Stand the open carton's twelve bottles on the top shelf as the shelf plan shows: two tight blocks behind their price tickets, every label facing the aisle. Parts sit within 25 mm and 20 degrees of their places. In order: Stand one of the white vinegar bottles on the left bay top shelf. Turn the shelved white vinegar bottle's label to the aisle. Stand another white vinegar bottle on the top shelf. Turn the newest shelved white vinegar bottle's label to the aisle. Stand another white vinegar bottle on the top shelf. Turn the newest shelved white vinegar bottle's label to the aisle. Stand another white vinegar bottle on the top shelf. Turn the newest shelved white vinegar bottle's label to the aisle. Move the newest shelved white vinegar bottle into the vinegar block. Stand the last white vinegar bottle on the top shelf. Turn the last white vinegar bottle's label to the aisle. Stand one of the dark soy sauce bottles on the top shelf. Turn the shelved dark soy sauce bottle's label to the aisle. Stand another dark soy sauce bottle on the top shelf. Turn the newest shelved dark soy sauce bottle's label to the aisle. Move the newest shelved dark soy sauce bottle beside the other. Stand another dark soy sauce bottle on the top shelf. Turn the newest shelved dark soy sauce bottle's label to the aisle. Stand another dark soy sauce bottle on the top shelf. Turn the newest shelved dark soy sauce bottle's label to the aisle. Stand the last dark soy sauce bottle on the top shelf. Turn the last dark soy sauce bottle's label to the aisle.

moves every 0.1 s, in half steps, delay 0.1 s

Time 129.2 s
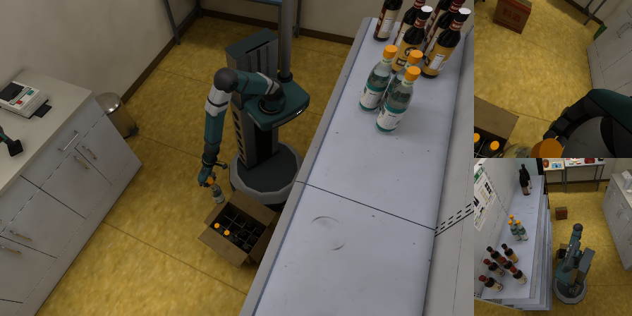C557 R431839430519598510422521441025t514525624i520565625m503566625e469701469

R500452500e501454503
R500452500e501454503
R500454500e502456501
R500452500e501454503
R500452500e502454501
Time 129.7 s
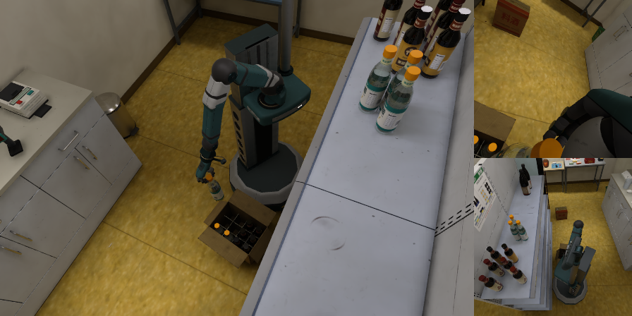C557 R431829430519598510422521441025t514525624i520565625m503566625e469692469

R500452500e501454503
R499454502e501456503
R499454502e501456503
R500452500e503454503
R500454500e502456501
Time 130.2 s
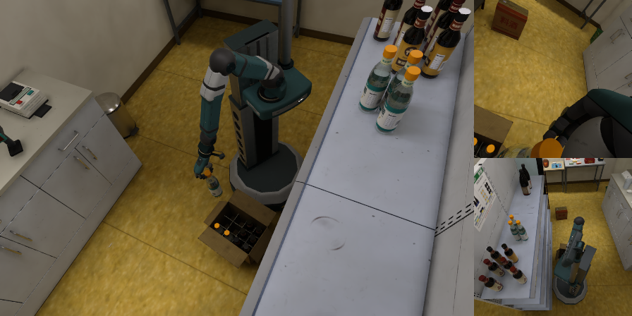C557 R431817430519598510422521441025t514525624i520565625m503566625e469679469

R500452500e501454503
R499450502e501454503
R500450500e503454503
R500456500e502458501
R500458500e500458500
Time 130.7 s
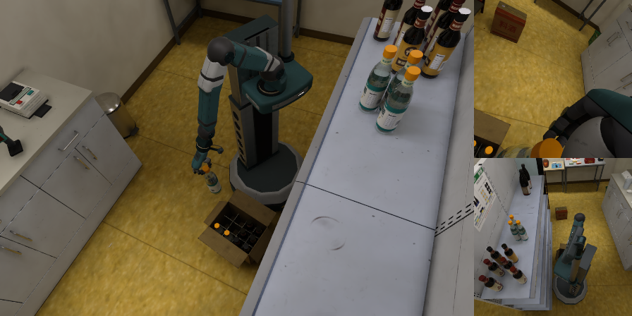C557 R431805430519598510422521441025t514525624i520565625m503566625e469668469

R499452502e501454503
R499450502e503452503
R500454500e502456501
R500454500e502456501
R500454500e502456501
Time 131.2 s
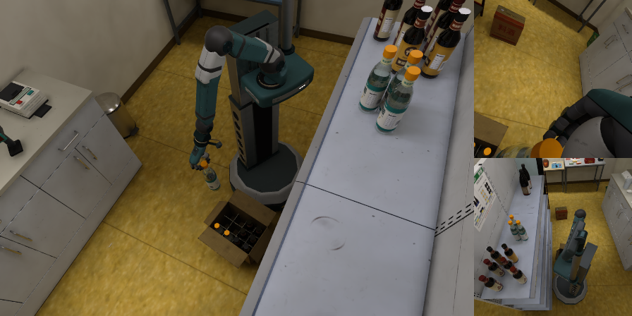C557 R431794430519598510422521441025t514525624i520565625m503566625e469657469

R499458502e500458500
R500466500e495464496
R500476500e495478496
R500486500
hold
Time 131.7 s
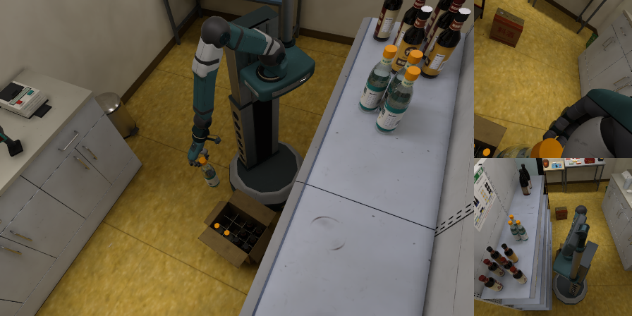C557 R431788430519598510422521441025t514525624i520565625m503566625e468650468

hold
hold
hold
hold
R502492501
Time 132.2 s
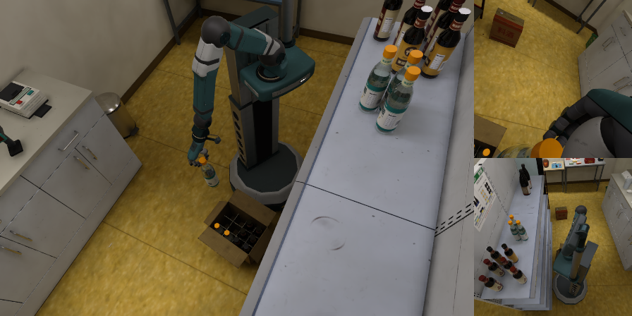C557 R431788430519598510422521441025t514525624i520565625m503566625e468650468

R505484498500498500500
R511476494
R518464488500494500500
R526452484500492500500
R535436477501490498500
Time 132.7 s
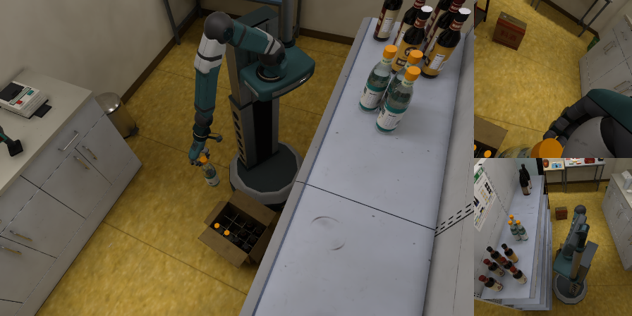C557 R434783428518598510424520439025t514525624i520565625m503566625e471647469

R543424472501488498500
R554410468500486500500
R561398466500484500500
R570386465500482500500
R574380465500482500500
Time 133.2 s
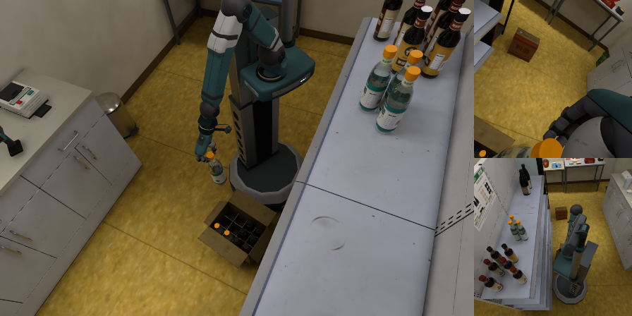C557 R448759420516598512433520428025t514525624i520565625m503566625e490632479

R578378466498480499500
R580378467500480500500
R580378472501480498500
R581376474501480498500
R582376477498480499500
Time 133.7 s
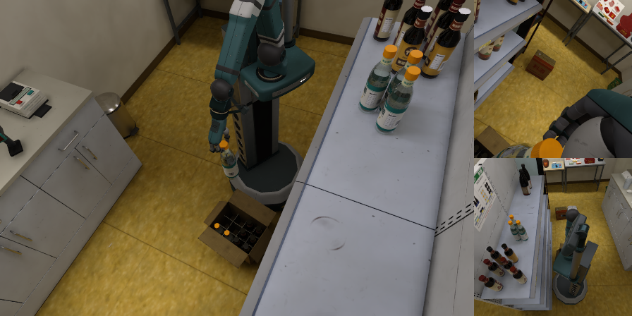C557 R468728413513598514447519417025t514526624i520565625m503566625e508623497

R584376479498480499500
R582376483499480497500
R581376485501480498500
R584376490501480498500
R585374493499480497500
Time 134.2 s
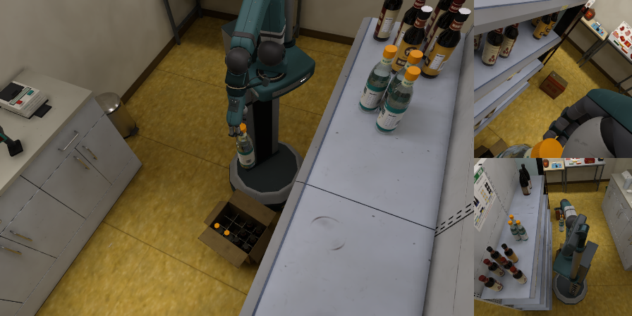C557 R486700410511598515461518410025t514526624i520565625m503566625e515622510

R583374497498480499500
R582374498498480499500t504527491
R583376503501480498500
R584378505501478498500
R587390509499478497500
